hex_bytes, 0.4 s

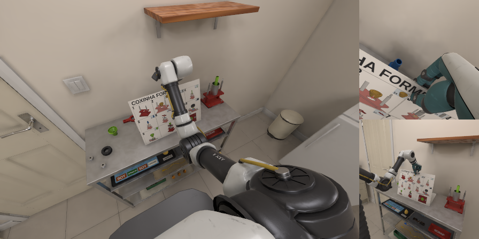R -60 419 578, -4 100 8, -45 -8 89, 0, tips 14 39 124, 24 52 126, 6 53 125, -10 42 57, -22 42 51. Base. Head -27 48. Camera 698, 0 75 67, 100 0 0

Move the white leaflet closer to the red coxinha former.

6F57106CD7FD7E5900FFF800800800800800800800800800800800800800800800800800800800800
